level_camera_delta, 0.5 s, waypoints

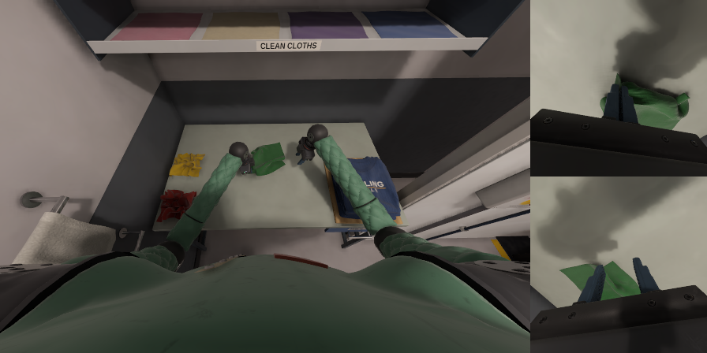R 183 763 583, -22 97 11, 11 14 -98, 46. L -85 827 548, 17 97 15, -6 -14 99, 3. Base. Head 0 58. Camera 1664, 0 85 52, 100 0 0

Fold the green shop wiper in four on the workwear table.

R470520510498478497478 L499500499500500500497 B500500500 E500499
